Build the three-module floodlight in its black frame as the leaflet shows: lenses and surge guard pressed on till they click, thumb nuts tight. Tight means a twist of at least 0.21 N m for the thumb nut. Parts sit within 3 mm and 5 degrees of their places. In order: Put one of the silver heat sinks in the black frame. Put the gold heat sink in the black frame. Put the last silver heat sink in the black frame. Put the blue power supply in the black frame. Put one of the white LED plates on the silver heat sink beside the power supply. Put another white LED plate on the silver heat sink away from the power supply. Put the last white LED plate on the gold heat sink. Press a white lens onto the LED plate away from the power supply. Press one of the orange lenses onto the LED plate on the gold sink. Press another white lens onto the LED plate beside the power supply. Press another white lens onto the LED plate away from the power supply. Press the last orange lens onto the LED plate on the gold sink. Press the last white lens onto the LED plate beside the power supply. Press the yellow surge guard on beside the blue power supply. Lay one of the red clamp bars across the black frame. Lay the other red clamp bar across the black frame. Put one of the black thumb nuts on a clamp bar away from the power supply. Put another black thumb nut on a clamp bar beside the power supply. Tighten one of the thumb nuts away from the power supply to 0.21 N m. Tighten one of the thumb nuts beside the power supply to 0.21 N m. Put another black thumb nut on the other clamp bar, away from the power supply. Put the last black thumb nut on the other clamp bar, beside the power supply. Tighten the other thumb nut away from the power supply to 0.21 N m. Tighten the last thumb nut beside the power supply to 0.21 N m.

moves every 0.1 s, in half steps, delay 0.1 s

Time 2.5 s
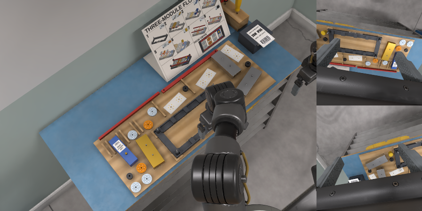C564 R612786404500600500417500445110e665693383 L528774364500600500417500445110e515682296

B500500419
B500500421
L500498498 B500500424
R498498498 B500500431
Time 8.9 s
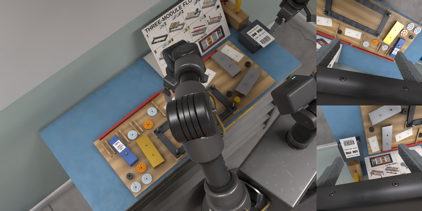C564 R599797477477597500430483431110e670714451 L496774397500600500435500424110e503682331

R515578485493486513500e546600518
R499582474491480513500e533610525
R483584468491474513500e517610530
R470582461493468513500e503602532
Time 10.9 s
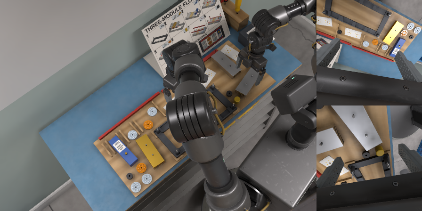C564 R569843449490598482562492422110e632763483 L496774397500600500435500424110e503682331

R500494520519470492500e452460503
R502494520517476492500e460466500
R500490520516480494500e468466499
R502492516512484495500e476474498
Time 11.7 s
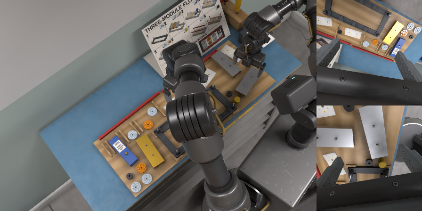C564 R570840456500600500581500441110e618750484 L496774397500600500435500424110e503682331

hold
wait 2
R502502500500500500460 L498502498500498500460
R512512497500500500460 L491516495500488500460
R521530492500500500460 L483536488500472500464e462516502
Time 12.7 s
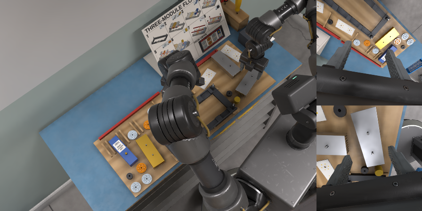C564 R574850454500600500581500441069e620757484 L491785393500600500465500406069e490688331

R500524500 L455588468500392500500
L459582470500392500500
R502500498 L463582469500390500500
L461580472500392502500
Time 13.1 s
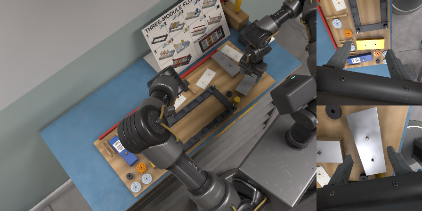C564 R574857454500600500581500441069e619761485 L481803387501600500538500408069e472702332

L459582472500392502500e433580493
L457584474500392500500e437582488
L457588472500396500500
L455592468500402500500
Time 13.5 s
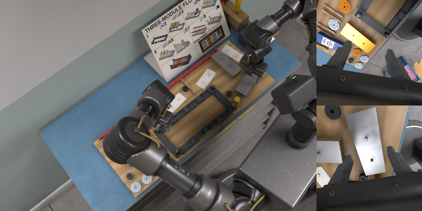C564 R575857454500600500581500441069e619761485 L473820382500600500591500460069e459718330

L457598468500404502500e444600477
L457602470500408502500
R500500500 L463604473500418500500
L470598479500434500500
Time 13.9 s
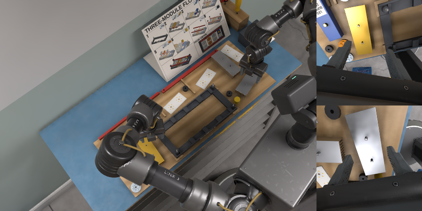C564 R575857454500600500581500441069e619761485 L464840376500600500596500526069e449737327

L483576488500462502500
L491552495500486502500
L498524500
hold
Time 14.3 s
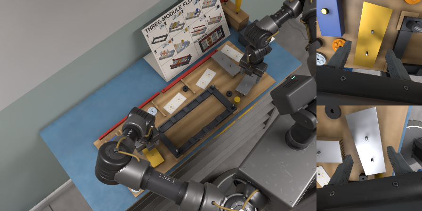C564 R575857454500600500581500441069e619761485 L460856373500600500584500555069e445750326

hold
hold
hold
R500510500
R500520500
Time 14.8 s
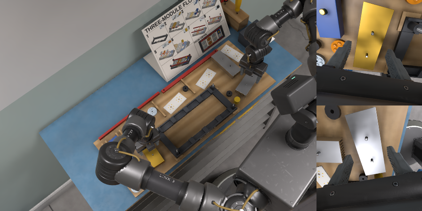C564 R575857454500600500581500441069e619761485 L460857373500600500584500554069e445751326

R502532500
R500534500
R502532500
R500524500
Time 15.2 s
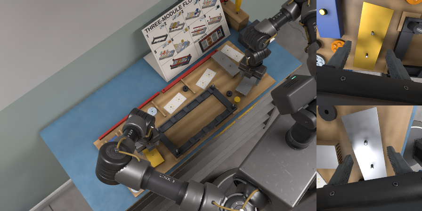C564 R575863454500600500581500441069e619765485 L460857373500600500584500554069e445751326

R500514500
R500506498502500502460
R500502500502500502460
R500502500500500500460
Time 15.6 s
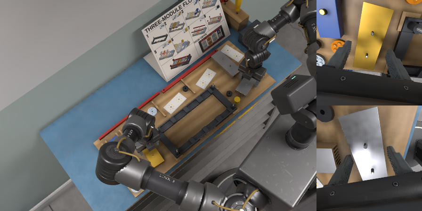C564 R575866454500600501581501441062e618767485 L460857373500600500584500554069e445751326

R500502500500500500460
R500502500500500500490
R500502500500500500490
R500502500500500500490
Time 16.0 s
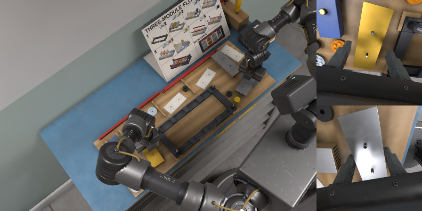C564 R575866454500600501581501441056e618768485 L460857373500600500584500554069e445751326

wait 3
R500484500
R498460498
R487430491
R474412478500494500500e472442499
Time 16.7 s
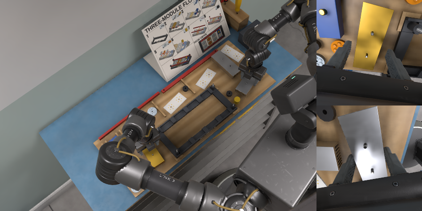C564 R575865454500600501581501441056e619766485 L460857373500600500584500554069e445751326

R446418461500472500500e433440496
R422438445500448500500e394450488
R407464437500434498500e371470480
R403482431500430498500e365482471
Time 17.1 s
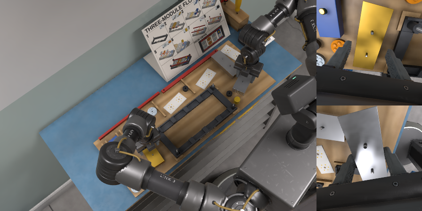C564 R565848447499600501590501456056e607755484 L460857373500600500584500554069e445751326

R405492429498428500500e374490464
R405496429498426502500e379494454
R405500429498428502500e386500449
R405502431500432502500e392502442
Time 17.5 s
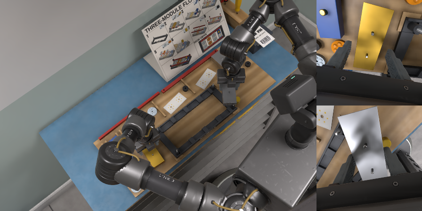C564 R546846434500600499600500506056e580753477 L460857373500600500584500554069e445751326

R405510433500434502500e402508441 L500500498
R411520436500436502500e409518437
R428534447500452502500e428526447
R448546461500470502500e448532461
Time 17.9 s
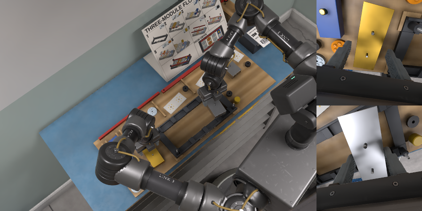C564 R526849420500600499586500551056e559755465 L460857373500600500584500554069e445751326

R472546481500486502500
R487538493
R498524500
hold
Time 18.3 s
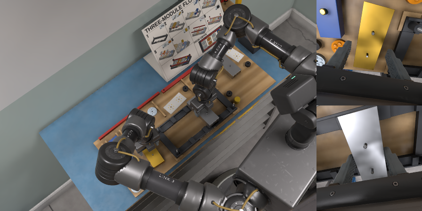C564 R519858414499600499578501563056e551761459 L460857373500600500584500554069e445751326

R502498500
hold
hold
hold
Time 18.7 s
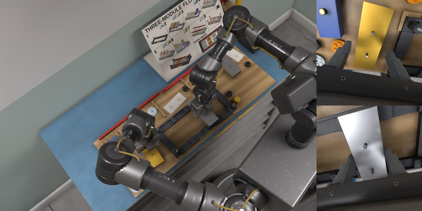C564 R519859415499600499578501563056e551762459 L460857373500600500584500554069e445751326

R500504500 L500510502
R500512500 L500520502502500500500
R500518500 L500532500
R500518500 L500534500
R500512500 L502532500e498538500
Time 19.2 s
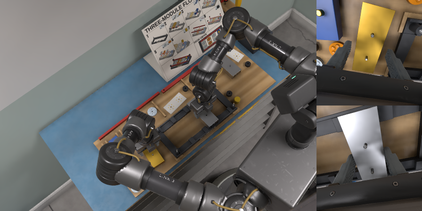C564 R519862415499600499578501563056e551764458 L460861373500600500584500554069e445754326

L502524500e498532498
L500514500e498522496
R500498500498500500500 L500506500500500500460
L500504500500500500460
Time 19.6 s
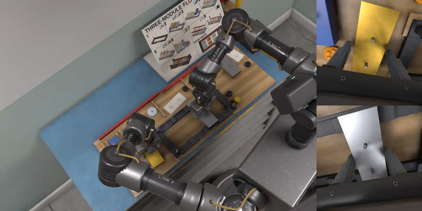C564 R519863415499600500578501563056e551766458 L460866373500600500584500554069e444759326

L500502500500500500460
L500500500500500500460
L502500500500500500490
L502500500500500500490
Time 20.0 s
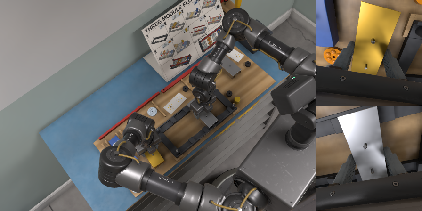C564 R519863415499600499578501563056e551766459 L460866373500600500584500554056e444760326

L502500500500500500490
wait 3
R500500500500500500510 L500482500
R500498500500500500508 L502460500
L502426504
R500494500 L513408509
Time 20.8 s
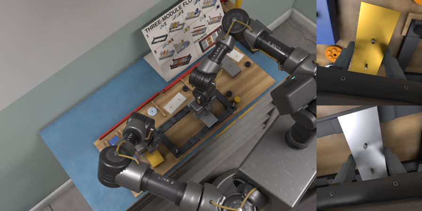C564 R519863415499600500578501563058e551766458 L460863373500600500584500554056e444758326

R502480500 L539414528500498500500
R504460502 L569438545500496500500
R510434515 L590468561500494500500e537480575
R517418534500500498505 L597486567500494500500e547494588
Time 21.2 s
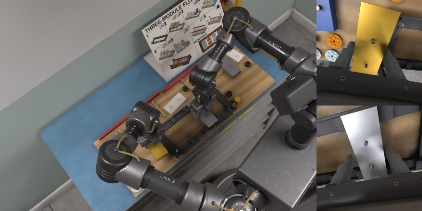C564 R519859415499600499578501563064e552763459 L467848378500600501583499556056e447748329

R531426565 L599498567500494500500e553504591
R543446588 L599502567500492500500e557510589
R552470601 L595512565500492500500
R555486605 L590522561500494500500
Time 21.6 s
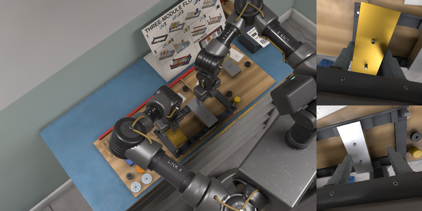C564 R524845426500600499578501563069e563751467 L486847391500600500580500560056e457748346

R555496609e599488551 L575536549500494500500
R553498607 L554544535
R551500606 L528546519
R553502607 L513540507
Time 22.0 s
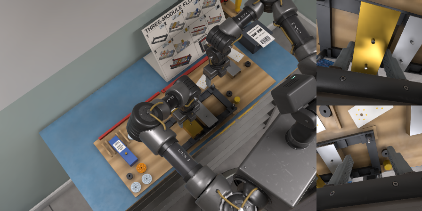C564 R535843448500600499578501563069e583749477 L502854401500600500578500563056e468755360

R553510607502500500500 L504522502
R552522603
R543542586e547520511
R535556569
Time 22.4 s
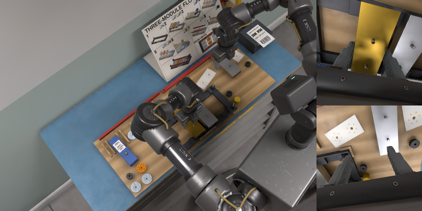C564 R546845470500600499578501563069e600751482 L504860403500600500578500563056e470760362

R518556540
R508546517502500500500
R502524504
hold
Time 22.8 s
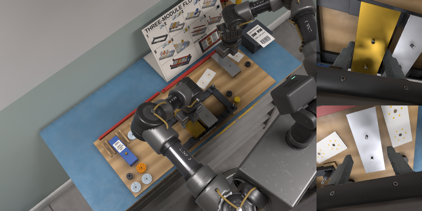C564 R551856480500600499578500563069e604757484 L504860403500600500578500563056e470760362

R500498498
hold
hold
hold
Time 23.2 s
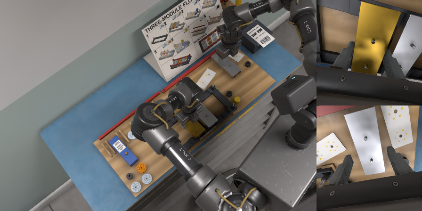C564 R551857479500600500578500563069e604757484 L504860403500600500578500563056e470760362

hold
hold
R500498498
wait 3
R500510500 L500504500
R500520500 L498512498502500500500
R500532502500502500500 L500518498
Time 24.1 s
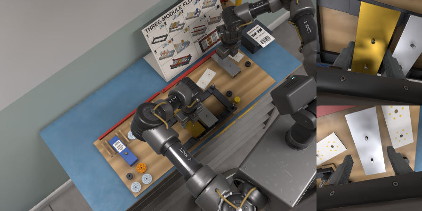C564 R551858479500600500578500563069e603758484 L504860403500600500578500563056e470760362

R498536502 L500518500
R498532500 L500510500
R502524498 L500502500
R502512500
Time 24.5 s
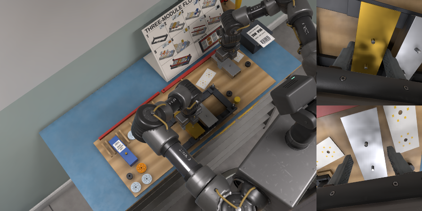C564 R550864480500600500578500562069e602762484 L503863402500600501578500563056e470763362

R500506498500500500460
R498504500500500500460
R500502500500500500460 L500500500
R500502500500500502490
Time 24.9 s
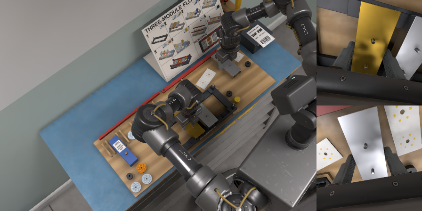C564 R551866480500600500578500562056e601763483 L503863402500600501578499563056e470763362

R500502500500500500490
R500502500500500500490
hold
hold
